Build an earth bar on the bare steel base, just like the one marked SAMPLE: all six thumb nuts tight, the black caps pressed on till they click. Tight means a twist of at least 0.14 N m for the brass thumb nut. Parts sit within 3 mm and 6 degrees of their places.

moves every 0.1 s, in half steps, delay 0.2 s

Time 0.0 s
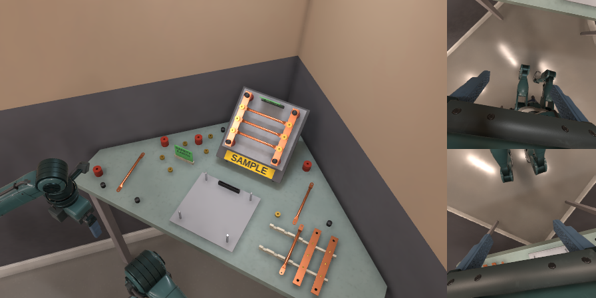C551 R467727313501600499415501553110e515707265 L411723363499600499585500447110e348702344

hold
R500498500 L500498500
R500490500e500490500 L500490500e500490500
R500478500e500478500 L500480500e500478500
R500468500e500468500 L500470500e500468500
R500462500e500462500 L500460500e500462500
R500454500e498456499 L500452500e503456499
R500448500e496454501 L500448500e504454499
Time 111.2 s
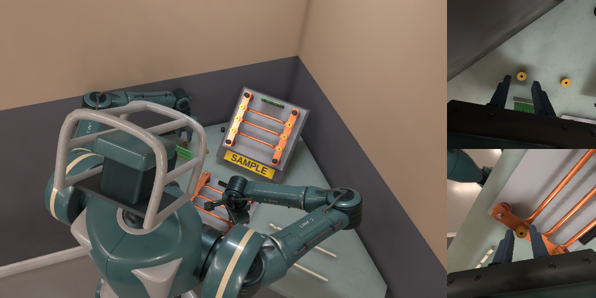C551 R515781393500600500450500587028e580701364 L467785489500600500588500453038e407705452

R500500500500382500500
R500500500500380500500e492470512
R500498500502380501500
R500498500503382499500
R500500500501384498472
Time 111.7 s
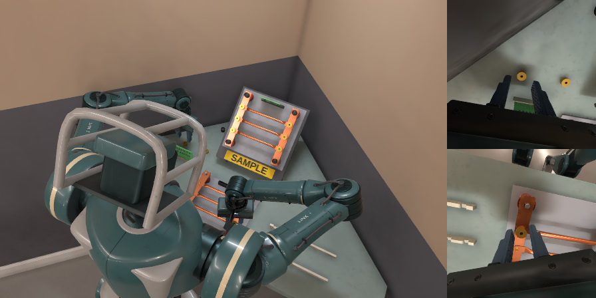C551 R515782393500600500400500494028e578694366 L467785489500600500588500453038e407705452

R500500500500420500500
R500500500500468500500
R500500500500494500500
R500500500500502500500
R500500500500540500500
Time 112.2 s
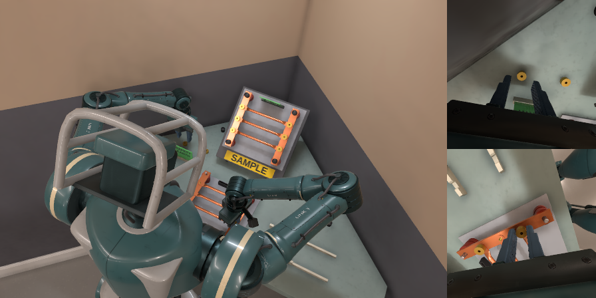C551 R515781393500600500434500425019e576690368 L467785489500600500588500453038e407705452

R500500500500588500500
R500500500500614500500e506516494
R500500500499618502500
R500500500499620502500
R500500500499620502500
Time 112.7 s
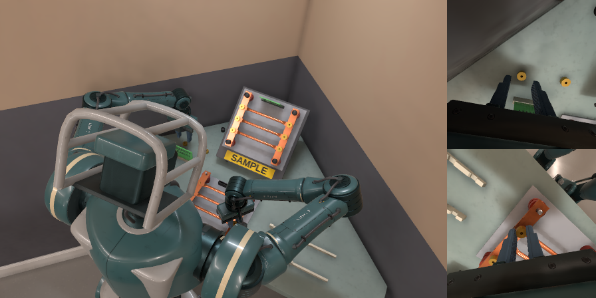C551 R515781393501600501405501468018e577692367 L467785489500600500588500453038e407705452

R500500500499620502500
R500500500499620502500e505518491
R500500500499620502500
R500500500499620502500
R500500500500620500500
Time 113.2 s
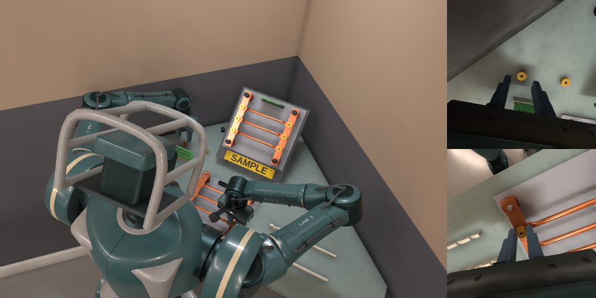C551 R515781393500600500429500571018e579699364 L467785489500600500588500453038e407705452

R500500500500620500500
R500500500499620502500e504522489
R500500500499620502500
R500500500500618500500
R500500500500618500500
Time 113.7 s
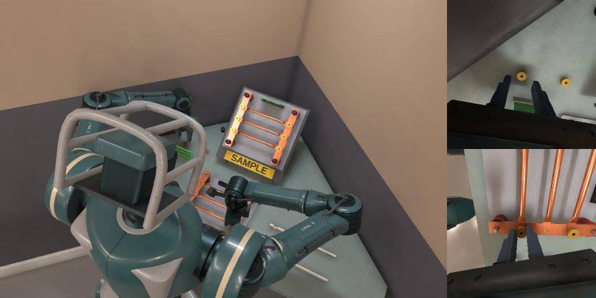C551 R515782393500600500532500595018e580705361 L467785489500600500588500453038e407705452

R500500500499620502500e502524488
R500500500499620502500
R500502500499620502500
R502502501500620500500e499522491
R502502501500618500500
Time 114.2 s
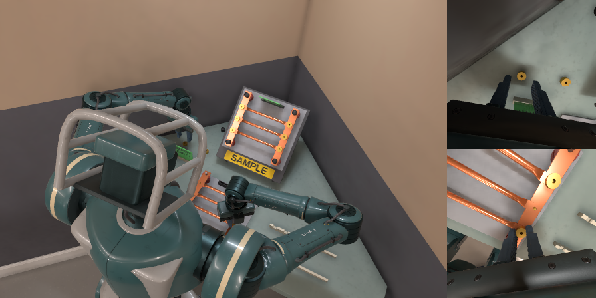C551 R515782393500600500599500513018e581712358 L467785489500600500588500453038e407705452

R502502501499620502500
R502502501499620502500
R502502501500620500500e497524491
R502502501500620500500
R502502501500616500500
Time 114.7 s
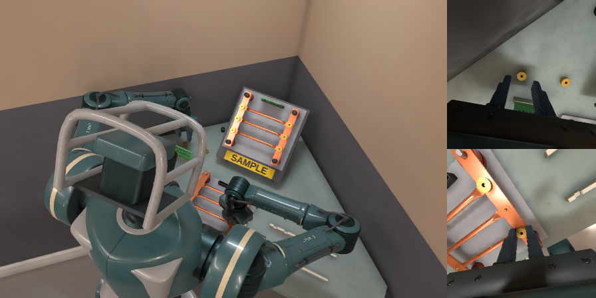C551 R515782393500600501556501417018e580720355 L467785489500600500588500453038e407705452

R502502501500580500500
R502502501500534500500
hold
hold
R502502501500500500514
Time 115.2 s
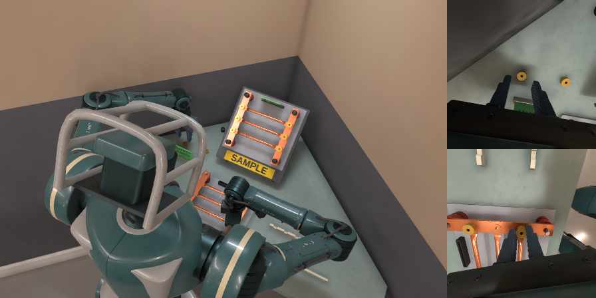C551 R515782393500600501479501402018e579725353 L467785489500600500588500453038e407705452

R502502501500500500510
hold
hold
R498500499500480500500
R500498500500434500500e506478508
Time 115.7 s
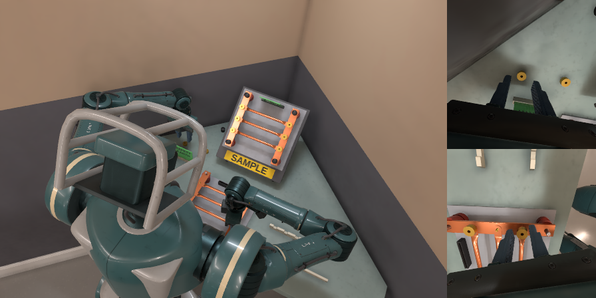C551 R515782393500600501479501402028e579725353 L467785489500600500588500453038e407705452

R500498500500396500500
R500498500500382500500
R498500499500382500500
R500500500500382500500e504470512
R500500500501380498500
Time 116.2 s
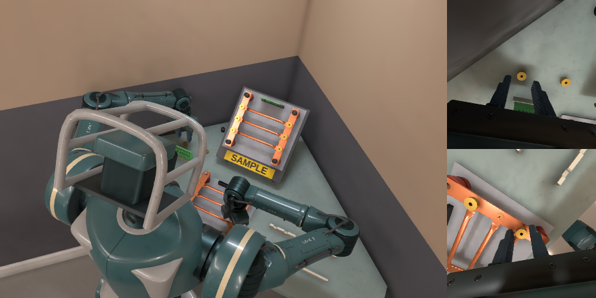C551 R515782393500600500542500409028e580720355 L467785489500600500588500453038e407705452

R500498500501380498500
R498498499500380500500e500472513
R500500500500382500500
R500500500500382500500
R500500500500380500500e501472511
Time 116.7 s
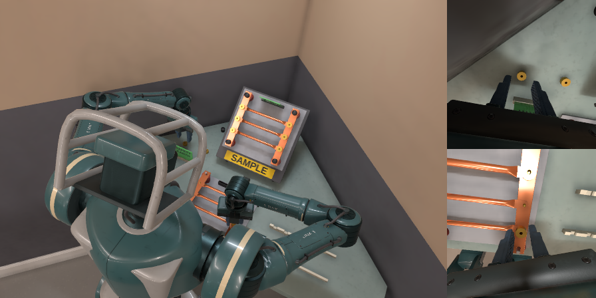C551 R515781393500600500600500497028e581713358 L467785489500600500588500453038e407705452

R500498500500380500500
R500498500500382500500
R500500500500382500500
R500500500502382501500e497474510
R500500500502382501500
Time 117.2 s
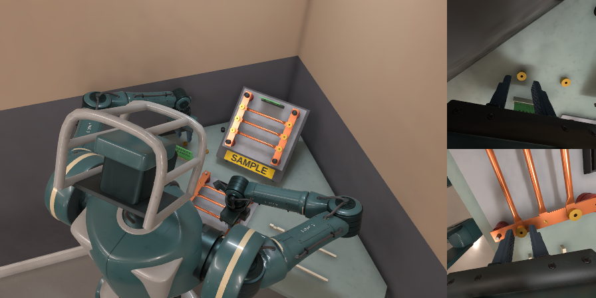C551 R515781393500600500547500588028e581706361 L467785489500600500588500453038e407705452

R500500500500382500500
R500500500501380498500
R500500500501380498500e494474513
R498500499500380500500
R500500500500382500500
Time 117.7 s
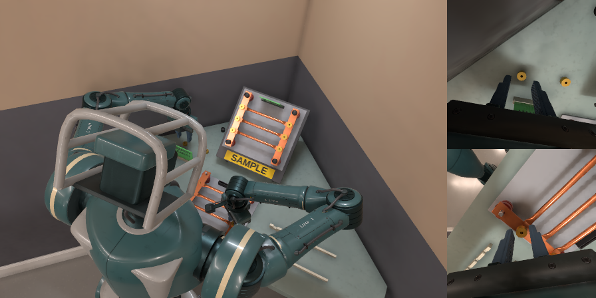C551 R515781393500600500443500582028e580700363 L467785489500600500588500453038e407705452

R500500500500382500500e492474510
R500500500500382500500
R500500500501380498500
R500498500503380499500
R500500500500398500472e493476508
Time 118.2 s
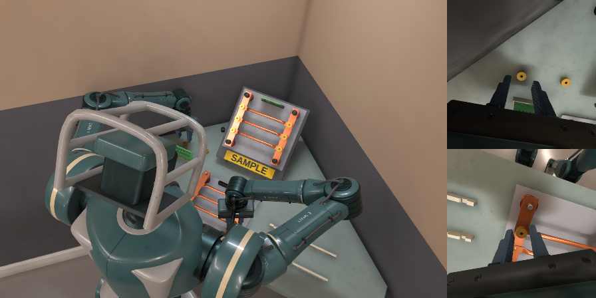C551 R515782393500600500401500486028e578693366 L467786489500600500588500453038e407705452

R500500500500444500500
hold
R500500500500498500500
hold
hold
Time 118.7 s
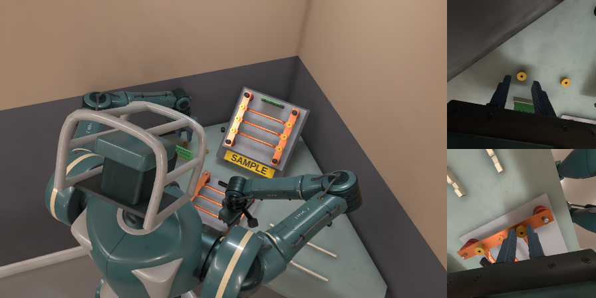C551 R515781393500600500433500425019e576689368 L467785489500600500588500453038e407705452

R500500500500520500500
R500500500500564500500
R500500500500602500500
R500500500499618502500
R500500500499620502500e504520493
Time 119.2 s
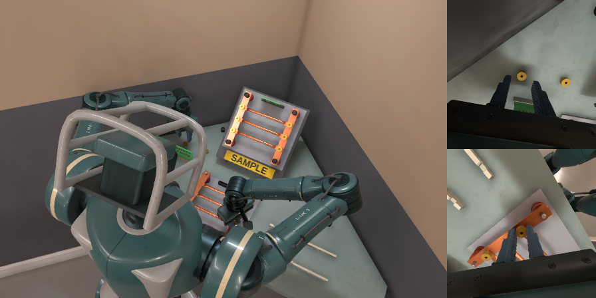C551 R515781393500600501414501449019e577691368 L467785489500600500588500453038e407705452

R500500500497620501500
R500500500497620501500
R500500500500620500500
R500500500500618500500
R500500500499620502500e506520489
